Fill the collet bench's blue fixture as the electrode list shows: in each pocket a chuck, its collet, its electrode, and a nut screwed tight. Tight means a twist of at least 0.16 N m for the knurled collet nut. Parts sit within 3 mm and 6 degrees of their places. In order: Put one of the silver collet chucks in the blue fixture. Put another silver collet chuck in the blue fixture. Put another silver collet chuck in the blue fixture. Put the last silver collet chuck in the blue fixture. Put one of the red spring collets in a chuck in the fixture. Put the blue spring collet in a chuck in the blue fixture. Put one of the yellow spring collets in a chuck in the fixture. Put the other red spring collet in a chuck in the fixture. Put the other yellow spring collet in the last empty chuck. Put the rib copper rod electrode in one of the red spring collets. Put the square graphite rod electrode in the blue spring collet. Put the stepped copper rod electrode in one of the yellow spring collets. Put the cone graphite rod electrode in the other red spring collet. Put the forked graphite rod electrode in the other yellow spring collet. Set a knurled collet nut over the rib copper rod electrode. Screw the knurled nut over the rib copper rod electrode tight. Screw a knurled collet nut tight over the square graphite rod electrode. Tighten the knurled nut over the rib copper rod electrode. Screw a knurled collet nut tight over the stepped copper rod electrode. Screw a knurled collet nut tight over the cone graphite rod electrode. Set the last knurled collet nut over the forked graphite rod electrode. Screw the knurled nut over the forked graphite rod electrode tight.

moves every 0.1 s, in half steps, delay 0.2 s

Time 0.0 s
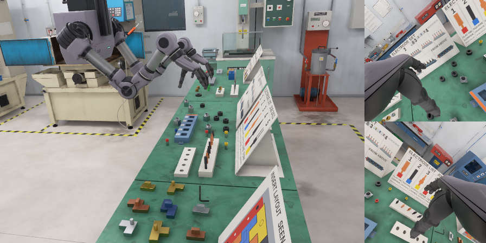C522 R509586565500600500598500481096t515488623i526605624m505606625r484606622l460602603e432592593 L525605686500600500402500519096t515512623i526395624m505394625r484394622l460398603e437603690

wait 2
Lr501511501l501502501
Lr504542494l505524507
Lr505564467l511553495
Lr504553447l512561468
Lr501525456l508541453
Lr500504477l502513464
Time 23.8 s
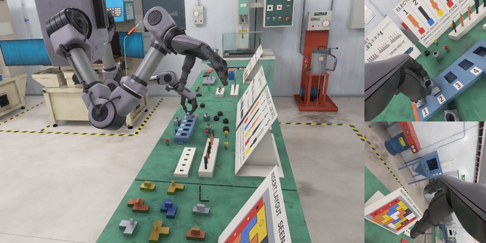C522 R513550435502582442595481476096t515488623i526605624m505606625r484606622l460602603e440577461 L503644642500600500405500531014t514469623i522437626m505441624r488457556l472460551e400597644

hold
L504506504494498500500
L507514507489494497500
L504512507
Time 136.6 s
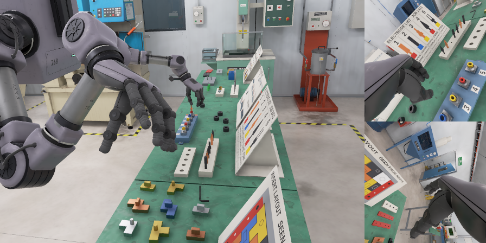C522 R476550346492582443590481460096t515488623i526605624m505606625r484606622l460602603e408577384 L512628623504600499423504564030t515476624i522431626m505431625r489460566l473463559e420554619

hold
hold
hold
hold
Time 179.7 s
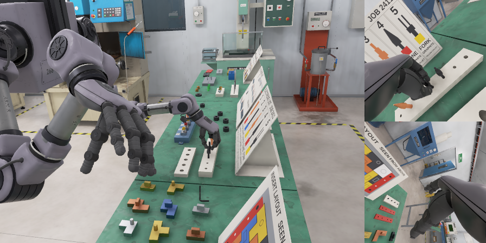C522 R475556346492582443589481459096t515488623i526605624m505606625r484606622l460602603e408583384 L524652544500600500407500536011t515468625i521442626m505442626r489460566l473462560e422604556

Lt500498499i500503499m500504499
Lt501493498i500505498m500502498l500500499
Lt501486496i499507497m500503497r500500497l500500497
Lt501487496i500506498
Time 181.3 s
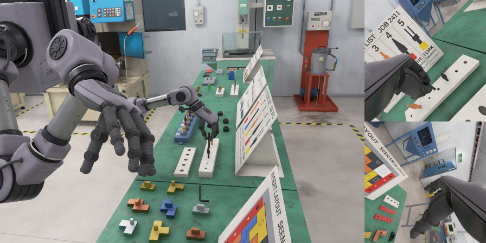C522 R475556345492582443589481459096t515488623i526605624m505606625r484606622l460602603e408583384 L523637547500600500410500545006t515465624i521444626m505446625r488459556l473461552e422602564

L453452586499530501500i499510496m500505498l500499499
L451468589499530501500
L448476592499530501500l500499500
L446484596499530501500
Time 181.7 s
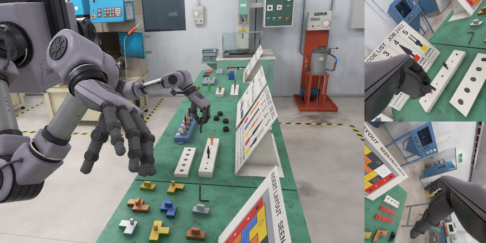C522 R475556346492582443589481459096t515488623i526605624m505606625r484606622l460602603e408583384 L513627565500600500422500563005t515465624i521444626m505446625r488457556l472460551e416589596

L449490596499530501500
L455496588499530501500
L458500582499530501500
L466504565499528501500
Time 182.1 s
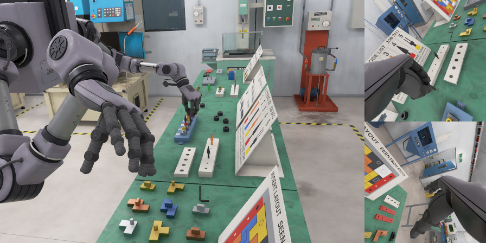C522 R475556346492582443589481459096t515488623i526605624m505606625r484606622l460602603e408583384 L502624584500600500439500579005t515465624i521444626m505446625r488457556l472460551e413555624

L473506552500526500500
L483508534500522500500
L492508520499516501500t501488496m500504498
L496506507499510501500t501489497i499509497m500503499
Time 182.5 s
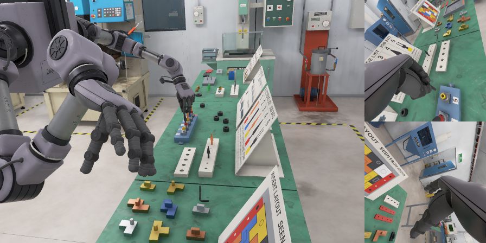C522 R475556346492582443589481459096t515488623i526605624m505606625r484606622l460602603e408583384 L496626596500600500455500589005t515465624i521444626m505446625r488457556l472460551e417540628

L496504504t501490497i499508497m500502499
hold
hold
hold
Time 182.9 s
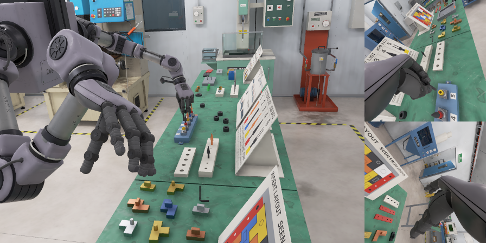C522 R475556346492582443589481459096t515488623i526605624m505606625r484606622l460602603e408583384 L495627597500600500459500591006t515465624i521444626m505446625r488457556l472460551e416542628

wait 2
L499512501501500504500
L496524504501500507500
L497532500
L500532500
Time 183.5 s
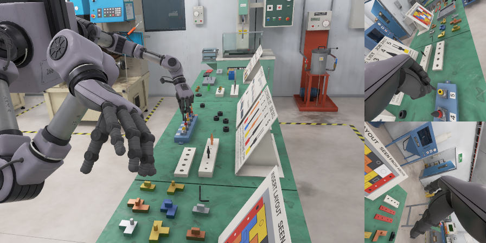C522 R475556346492582443589481459096t515488623i526605624m505606625r484606622l460602603e408583384 L495628597498600500459499591006t515465624i521444626m505446625r488457556l472460551e415548626

L500526500
L499520501
L500514500
L500510500
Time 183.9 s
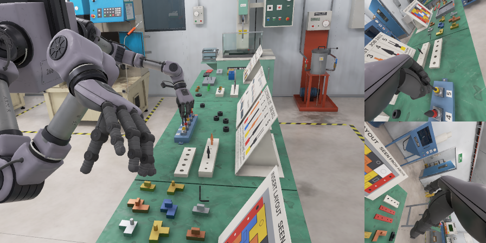C522 R475556346492582443589481459096t515488623i526605624m505606625r484606622l460602603e408583384 L495634597496600500459499591006t515465624i521444626m505446625r488457556l472460551e414557623

L500508500
L499508501
Lt502488497i499509497m500503499
Lt502487496i499510497m500504499
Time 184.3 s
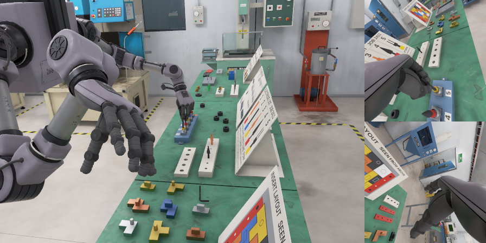C522 R475556346492582443589481459096t515488623i526605624m505606625r484606622l460602603e408583384 L495636597497600500459499591005t515465624i521444626m505446625r488457556l472460551e414559622

L497506500t502486495i499510496
Lm500504498
hold
L497502500
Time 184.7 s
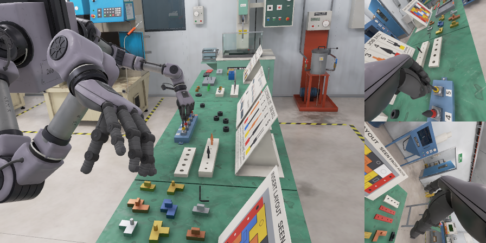C522 R475556346492582443589481459096t515488623i526605624m505606625r484606622l460602603e408583384 L495636597497600500459498591005t515465624i521444626m505446625r488457556l472460551e414559621

L497496500
L497492500
L500488500t502489497i499510497m500503499
Lt501491497i499509497m500502499
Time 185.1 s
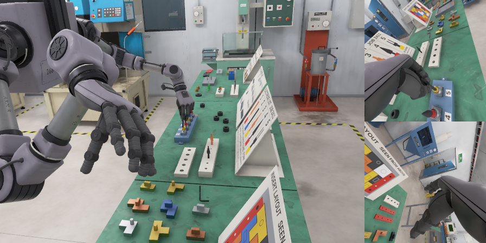C522 R475556346492582443589481459096t515488623i526605624m505606625r484606622l460602603e408583384 L495636597496600500459498591005t515465624i521444626m505446625r488457556l472460551e414558622

hold
hold
L501490501i499508497
L503478500
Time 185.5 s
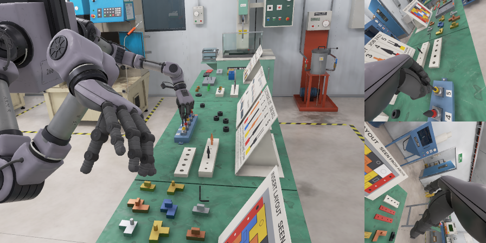C522 R475556346492582443589481459096t515488623i526605624m505606625r484606622l460602603e408583384 L495634597496600500459498591006t515465624i521444626m505446625r488457556l472460551e414557623

L504470499
L503470497
L503476497
L503484497
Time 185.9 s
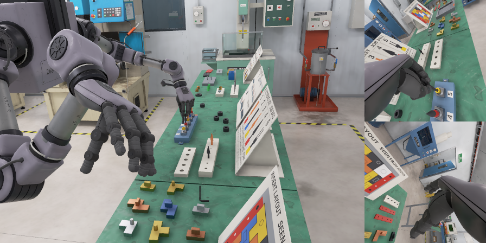C522 R475556346492582443589481459096t515488623i526605624m505606625r484606622l460602603e408583384 L495630597497600500459498591006t515466624i521444626m505446625r488457556l472460551e415550625

hold
L500498500
hold
hold
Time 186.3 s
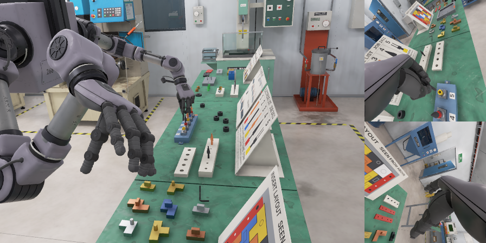C522 R475556346492582443589481459096t515488623i526605624m505606625r484606622l460602603e408583384 L496627596496600500459498591006t515466624i521444626m505446625r488457556l472460551e416547626

hold
L497510503501502504500
L494522506503500508500
L496530501503500508500
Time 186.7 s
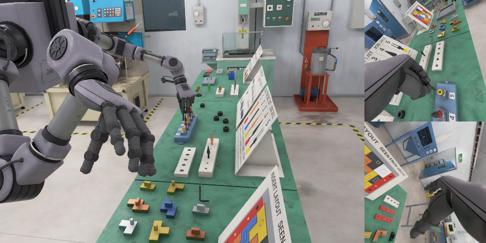C522 R475556346492582443589481459096t515488623i526605624m505606625r484606622l460602603e408583384 L496628597495600501459497591006t515466624i521444626m505446625r488457556l472460551e416549626

L497532500
L500528500
L500520500
L500512500
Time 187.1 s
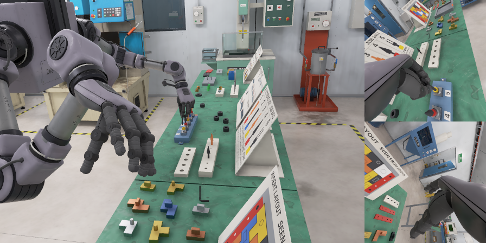C522 R475556346491582443589481459096t515488623i526605624m505606625r484606622l460602603e408583384 L495634597492600502459495591006t515466624i521444626m505446625r488457556l472460551e415560621

L500510500
L501508501
L500506500t502490498m500502500
L500506500t503489497i499509497m500502499
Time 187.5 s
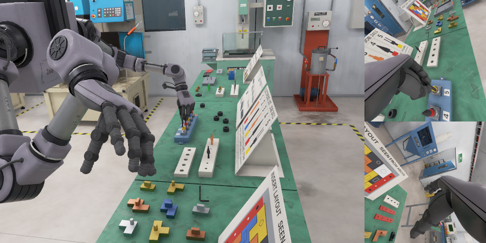C522 R475556346492582443589481459096t515488623i526605624m505606625r484606622l460602603e408583384 L495636597492600502459495591006t515465624i521444626m505446625r488457556l472460551e415562620

Lt503487497i499510497m500503499
Lt503486495i499511496m500504498
hold
hold
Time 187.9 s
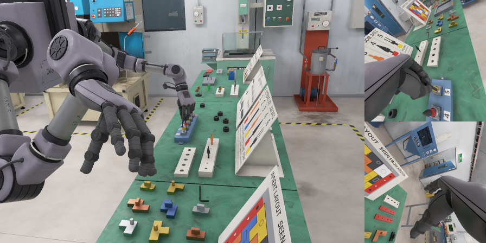C522 R475556346492582443589481459096t515488623i526605624m505606625r484606622l460602603e408583384 L495636597492600502459495591005t515465624i521444626m505446625r488457556l472460551e415563619

L497500500t502486496
L497496500
L497492500
L500488500t502488496i499510496m500502499
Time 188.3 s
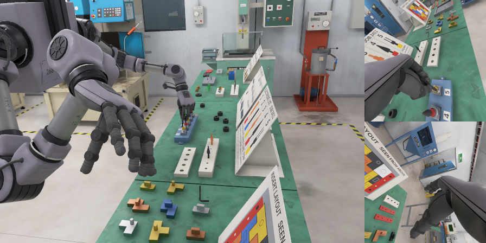C522 R475556346492582443589481459096t515488623i526605624m505606625r484606622l460602603e408583384 L495636597492600502459495591005t515465624i521444626m505446625r488457556l472460551e415562620

Lt501490497i499509497m500501500
hold
hold
L501490499m500502499
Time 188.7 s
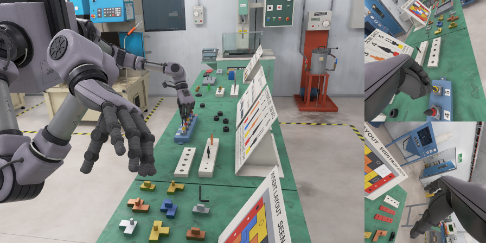C522 R475556346492582443589481459096t515488623i526605624m505606625r484606622l460602603e408583384 L495634597492600502459495591006t515465624i521444626m505446626r488457556l472460551e415560621

L503478497
L504472499
L504470499
L503476497
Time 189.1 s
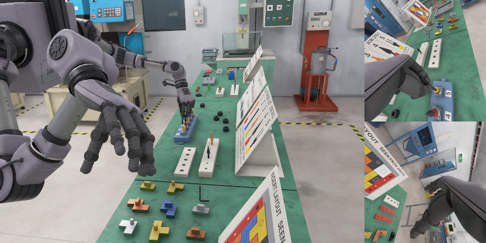C522 R475556346492582443589481459096t515488623i526605624m505606625r484606622l460602603e408583384 L495631597492600502459495591006t515465624i521444626m505446625r488457556l472460551e416556623

L501484499
hold
L500498500
hold
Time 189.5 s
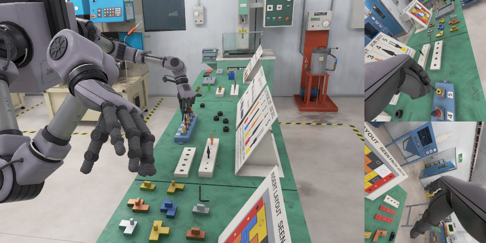C522 R475556346492582443589481459096t515488623i526605624m505606625r484606622l460602603e408583384 L496627597492600502459495591006t515465624i521444626m505446625r488457556l472460551e416552624

hold
hold
L494510503492500486500
L490520504484500476500
L490528507490500484500
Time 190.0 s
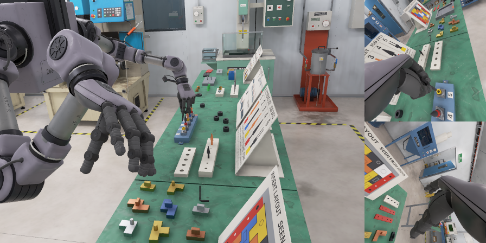C522 R475556345492582443589481459096t515488623i526605624m505606625r484606622l460602603e408583384 L496628596496600499459499591006t515465624i521444626m505446625r488457556l472460551e416549626

L497532503497500494500t502490497
L500528497
L500520500
L501512501
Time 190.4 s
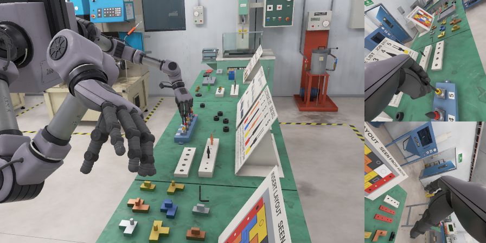C522 R475556345492582443589481459096t515488623i526605624m505606625r484606622l460602603e408583384 L495634597503600495460506591006t515465624i521444626m505446625r488457556l472460551e414552625

L500510500
L500510500
L500508500
hold
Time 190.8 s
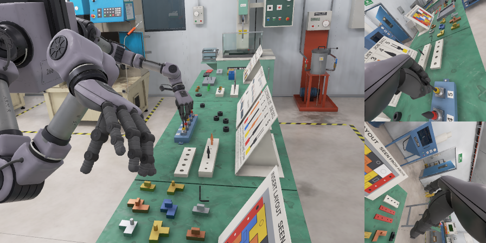C522 R475556346492582443589481459096t515488623i526605624m505606625r484606622l460602603e408583384 L495636597503600495460506591006t515465624i521444626m505446625r488457556l472460551e413556623

hold
hold
L500506500
L500516500
L500522500
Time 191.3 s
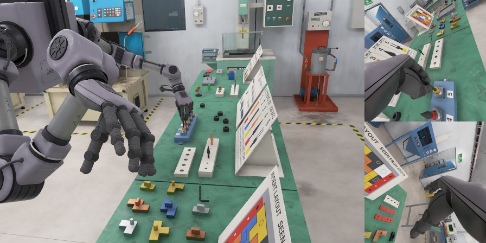C522 R475556346492582443589481459096t515488623i526605624m505606625r484606622l460602603e408583384 L495637597503600495460505591006t515465624i521444626m505446625r488457556l472460551e413557623

L500524500
L500524500
L500522500
L499516501
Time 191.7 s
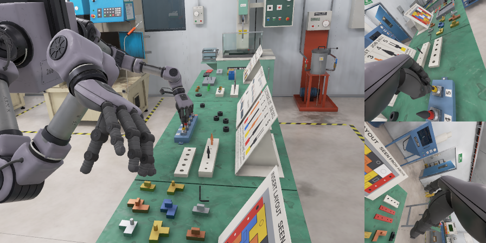C522 R475556346492582443589481459096t515488623i526605624m505606625r484606622l460602603e408583384 L495642597503600495460506591006t515465624i521444626m505446625r488457556l472460551e412563620

L500510500
hold
hold
hold
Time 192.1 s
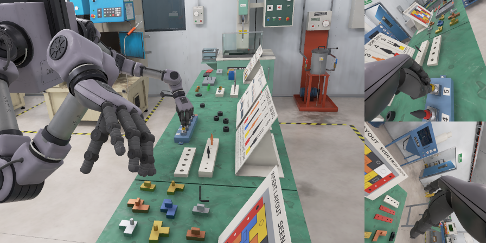C522 R475556346492582443589481459096t515488623i526605624m505606625r484606622l460602603e408583384 L495645597503600495460506591006t515465624i521444626m505446625r488457556l472460551e412566618

L500500500500498500500t501493498i499507497m500501499
L500500500500496500500t500498499i500502499m500501500
Lt500501500i500499500m500499500
hold
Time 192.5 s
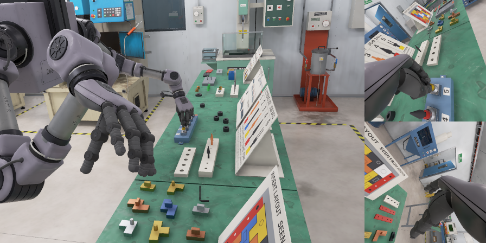C522 R475556346492582443589481459096t515488623i526605624m505606625r484606622l460602603e408583384 L495645597503600495459506591006t515466624i521444626m505446625r488457556l472460551e412566618

Li500499500m500498500
Lt500501500i500499500
Lt500503500i500497500m500496500
Lt500507500i501492500m500490500r500501503l500501502
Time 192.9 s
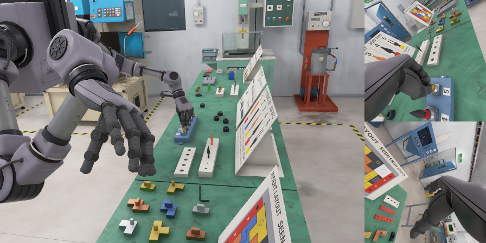C522 R475556346492582443589481459096t515488623i526605624m505606625r484606622l460602603e408583384 L495645597503600495458506591010t515467624i521442626m505444625r488457556l472460551e412566618

Lt500509500i501490499m500488500r500503506l501502505
Lt500508500i501491499m500490500r500503506l501503506
Lt500504500r500502507l500502506
Lt500501500i500498500
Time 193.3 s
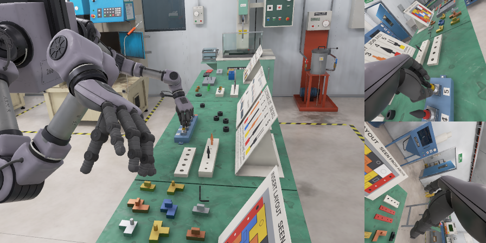C522 R475556346492582443589481459096t515488623i526605624m505606625r484606622l460602603e408583384 L495645597503600495458506591028t515476624i522432625m505432625r489459561l473462555e412566618

Lt500499500r500500504
Ll500500501
L500492500l500500501
L500480500
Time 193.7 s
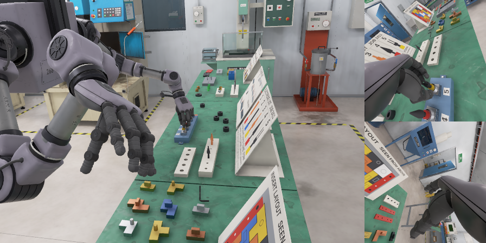C522 R475556346492582443589481459096t515488623i526605624m505606625r484606622l460602603e408583384 L495645597503600495458506591031t515476624i523430625m505431625r489460566l473463559e412566618

L500464500
L499448501
L499444501
L500446500
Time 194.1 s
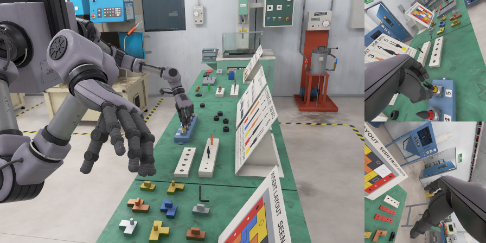C522 R475556346492582443589481459096t515488623i526605624m505606625r484606622l460602603e408583384 L495637597503600496458505591030t515476624i522430625m505430625r489460566l473463559e412556623

L501460499
L501474499
L500486500
L499494499
